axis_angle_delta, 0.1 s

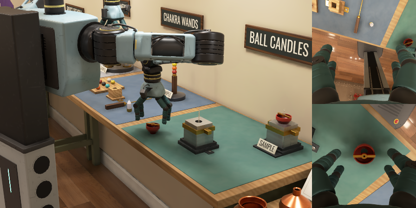R 322 -157 62, 0 0 -100, -37 93 0, 84, tips 18 -50 131, 19 50 131, -19 50 131, -19 -50 131. L 385 109 295, 0 0 -100, 0 -100 0, 112, tips 19 66 131, 19 -66 131, -19 -66 131, -19 66 131. Camera -776 -1222 643, 68 65 -33, 69 -73 -1

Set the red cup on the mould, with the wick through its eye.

right position: 0.0 0.0 -1.3; gripper: 6.3; thumb: 0.0 1.2 0.0; index: 0.0 -1.1 0.0; middle: 0.0 -1.1 0.0; ring: 0.0 1.1 0.0
left position: 0.0 0.0 0.0
